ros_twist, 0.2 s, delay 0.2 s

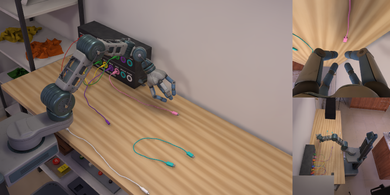R 688 -316 120, 16 -65 -74, 82 -33 47, 35, tips 0 -27 157, 27 0 157, 0 27 158, -28 0 158. Base. Camera -324 -940 1026, 63 48 -62, 64 -77 5

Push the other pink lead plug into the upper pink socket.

twist: {linear: {x: 0.019, y: -0.035, z: -0.055}, angular: {x: 0.01, y: 0.00, z: -0.03}}
gripper: {position: 0.035}
thumb: {thumb_x: 0.000, thumb_y: 0.000, thumb_z: 0.000}
index: {index_x: 0.000, index_y: 0.000, index_z: 0.000}
middle: {middle_x: 0.000, middle_y: 0.000, middle_z: 0.000}
ring: {ring_x: 0.000, ring_y: 0.000, ring_z: 0.000}
cmd_vel: {linear: {x: 0.000, y: 0.000}, angular: {z: 0.00}}
